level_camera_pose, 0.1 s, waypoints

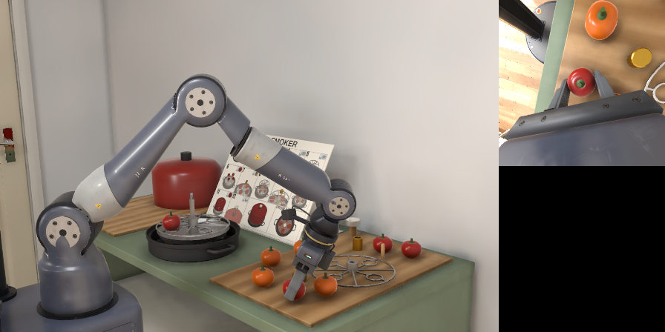R 81 525 1220, -40 91 13, 32 0 95, 48. Base. Camera 562, -1 20 98, 100 3 0
R520631555460591513532500595048 B500500500

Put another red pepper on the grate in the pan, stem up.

R520625558461591513532500595045
